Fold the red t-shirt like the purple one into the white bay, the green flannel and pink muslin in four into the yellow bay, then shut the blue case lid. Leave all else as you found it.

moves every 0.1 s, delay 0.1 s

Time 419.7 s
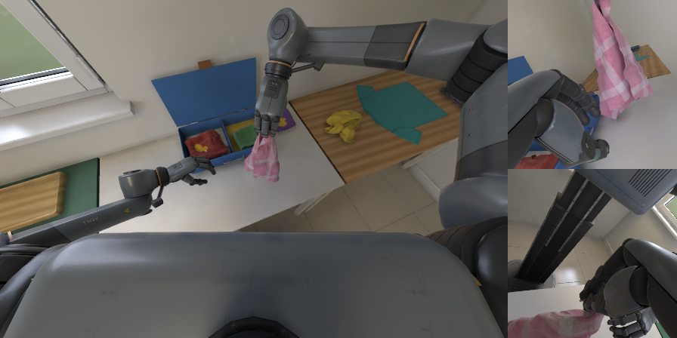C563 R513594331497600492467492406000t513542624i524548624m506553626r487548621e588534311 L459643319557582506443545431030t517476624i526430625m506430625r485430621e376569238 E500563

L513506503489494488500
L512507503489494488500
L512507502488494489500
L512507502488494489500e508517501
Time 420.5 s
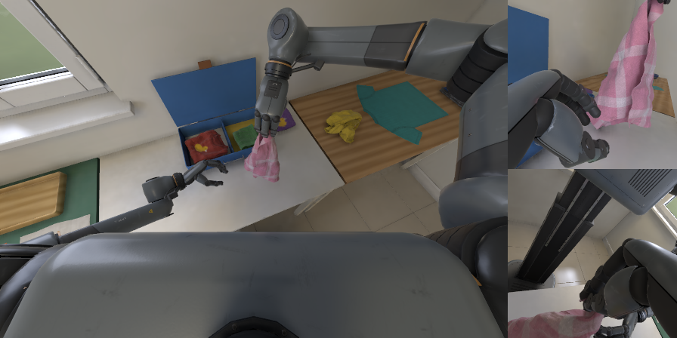C563 R513594331497600492467492406000t513542624i524548624m506553626r487548621e588534311 L471647320583555493472531409030t517476624i526430625m506430625r485430621e382583241 E500563

L512507502488494488500
L513507502488495488500
L513507501489494488500
L513506501489494489500
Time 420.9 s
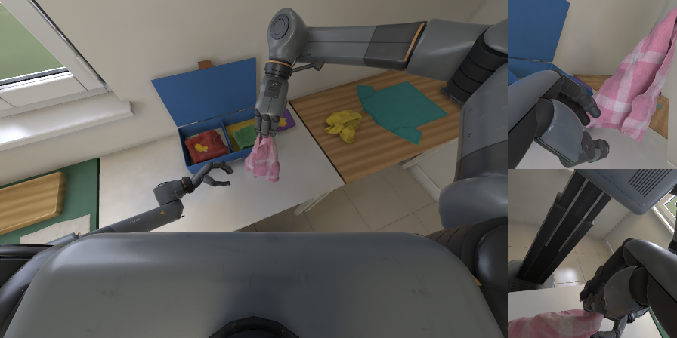C563 R513594331497600492467492406000t513542624i524548624m506553626r487548621e588534311 L477650321593537492485517403030t517476624i526430625m506430625r485430621e386590242 E500563

L513507501488494489500
L511506501491495491500
L507504500494497494500
L504502500496499497500
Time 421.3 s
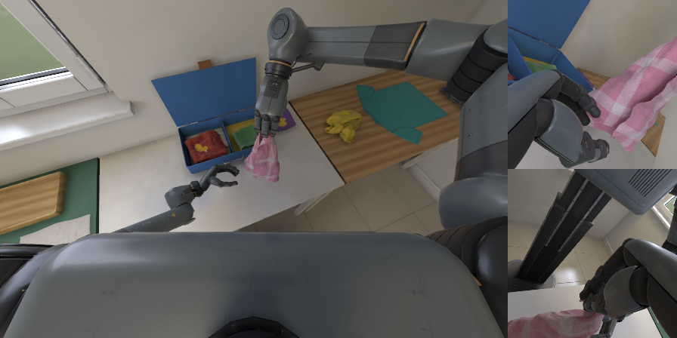C563 R513594331497600492467492406000t513542624i524548624m506553626r487548621e588534311 L482652322598520495495503400030t517476624i526430625m506430625r485430621e391596241 E500563

L501500501499499499500
hold
L500500500500500500500
hold
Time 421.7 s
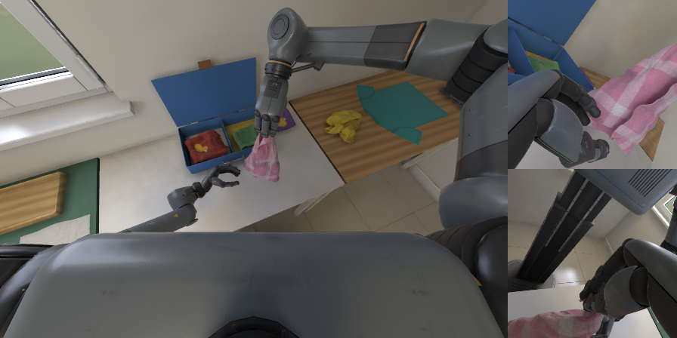C563 R513594331497600492467492406000t513542624i524548624m506553626r487548621e588534311 L483653322598517497496500400030t517476624i526430625m506430625r485430621e392597241 E500563

hold
L503500500500499500500
L507500499500498499500
L511500499500497499500
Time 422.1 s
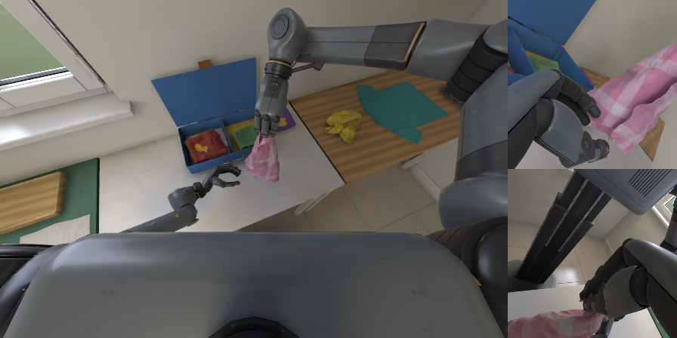C563 R513594331497600492467492406000t513542624i524548624m506553626r487548621e588534311 L484653322599517497497500400030t517476624i526430625m506430625r485430621e393597240 E500563

L515501499500497498500
L516501500500496498500
L516501500500496499500
L516502500500496498500
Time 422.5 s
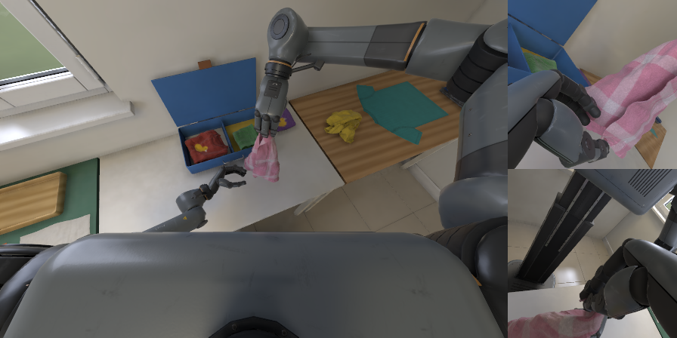C563 R513594331497600492467492406000t513542624i524548624m506553626r487548621e588534311 L490653322599514502503500400030t517476624i526430625m506430625r485430621e397602237 E500563

L516502500500496498500
L515502500
L515501500
L516502501
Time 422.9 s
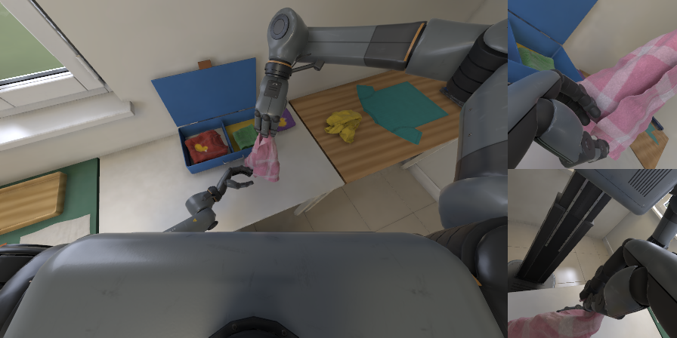C563 R513594331497600492467492406000t513542624i524548624m506553626r487548621e588534311 L497654323599512507507500400030t517476624i526430625m506430625r485430621e404607233 E500563

L516502501
L512501501
L508501501
L504500500
